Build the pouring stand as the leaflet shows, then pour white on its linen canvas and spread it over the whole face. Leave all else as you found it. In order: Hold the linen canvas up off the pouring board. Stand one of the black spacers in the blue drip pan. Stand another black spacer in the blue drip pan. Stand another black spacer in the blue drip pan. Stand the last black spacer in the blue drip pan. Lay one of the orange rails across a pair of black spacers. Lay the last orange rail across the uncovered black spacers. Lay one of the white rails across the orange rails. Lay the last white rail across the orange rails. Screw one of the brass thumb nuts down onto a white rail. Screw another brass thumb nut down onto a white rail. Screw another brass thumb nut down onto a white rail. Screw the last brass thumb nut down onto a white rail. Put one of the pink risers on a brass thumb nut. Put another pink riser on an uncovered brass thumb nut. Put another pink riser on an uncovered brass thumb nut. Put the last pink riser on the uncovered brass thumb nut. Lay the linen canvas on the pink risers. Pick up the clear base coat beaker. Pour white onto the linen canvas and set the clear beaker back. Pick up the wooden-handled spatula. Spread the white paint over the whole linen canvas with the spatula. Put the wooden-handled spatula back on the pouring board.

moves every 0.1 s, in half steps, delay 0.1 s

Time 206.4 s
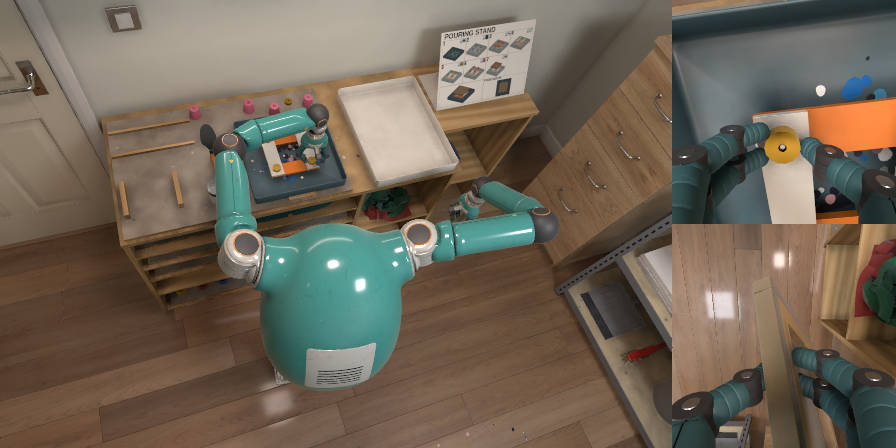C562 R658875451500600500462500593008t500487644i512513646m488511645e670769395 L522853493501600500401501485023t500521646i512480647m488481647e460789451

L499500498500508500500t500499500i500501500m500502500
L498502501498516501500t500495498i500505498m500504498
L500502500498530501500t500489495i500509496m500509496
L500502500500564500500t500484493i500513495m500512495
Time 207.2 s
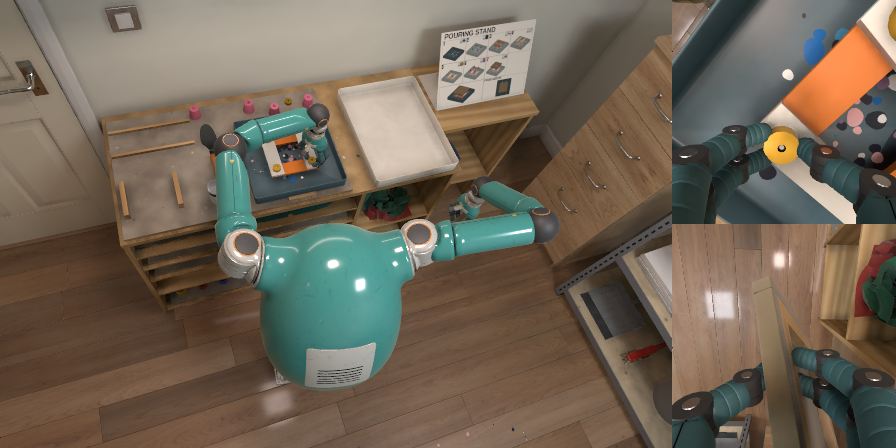C562 R658875452500600500462500593008t500487644i512513646m488511645e670769395 L522853493500600500420500560017t500518645i512482646m488484646e460789451

L500500500500614500500
L500500500500616500500
L500500500499616498500
L500500500499616498500
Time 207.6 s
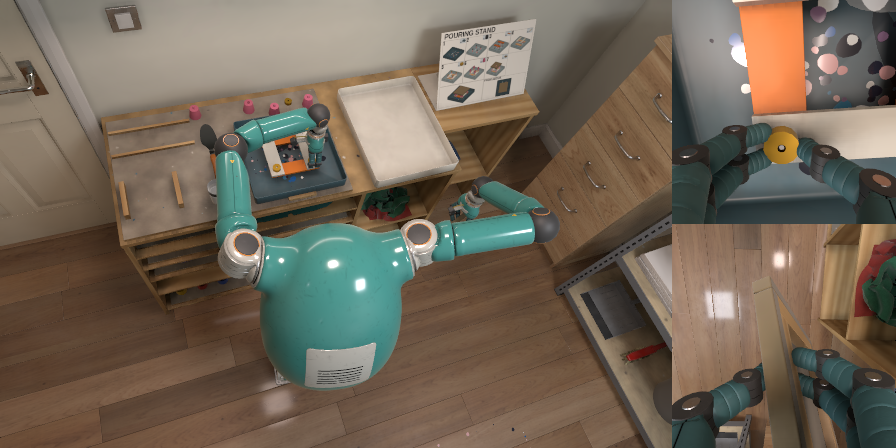C562 R658875451500600500462500593008t500487644i512513646m488511645e670769395 L522853493500600500492500600017t500518645i512482646m488484646e460790451

L500500500500614500500
L500500500500614500500
L500500500500616500500
L500500500500616500500
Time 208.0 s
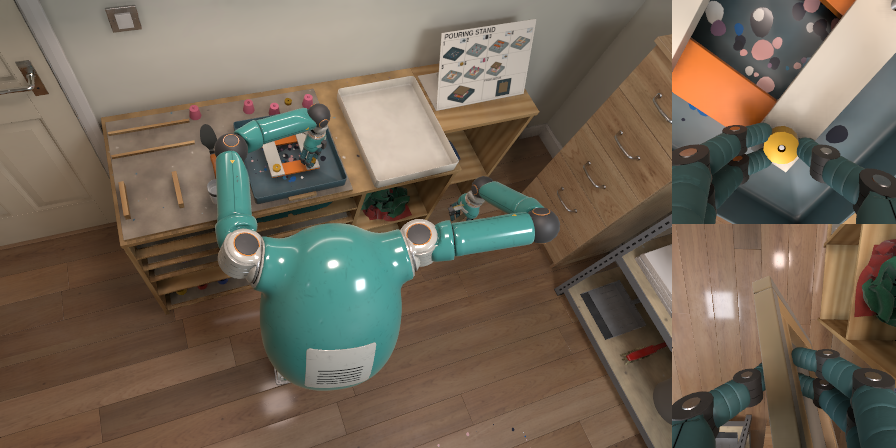C562 R658875451500600500462500593008t500487644i512513646m488511645e670769395 L522853493500600500569500573017t500518645i512483646m488484646e461790451

L500500500500616500500
L500500500500616500500
L500500500500616500500
L500500500498616501500
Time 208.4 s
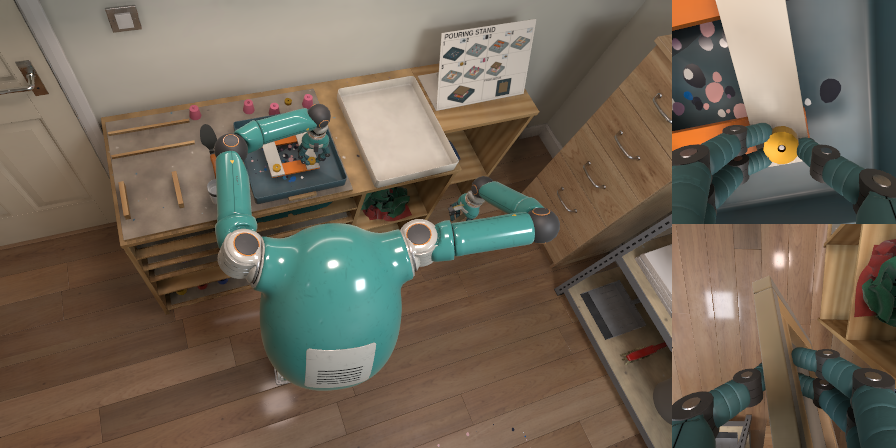C562 R658875451500600500462500593008t500487644i512513646m488511645e670769395 L523853493500600500600500497017t500518645i512483646m488484646e461790451

L500500500498616501500
L500500500499614498500
L499500498499616498500
L500500500499616498500
